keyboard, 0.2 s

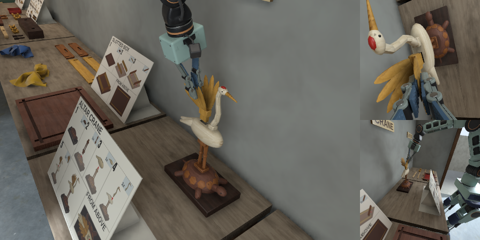R 62 343 681, 28 94 19, -77 34 -54, 6. Base. Camera 691, 3 55 84, 100 -6 0

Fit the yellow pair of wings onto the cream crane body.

> f6 x5
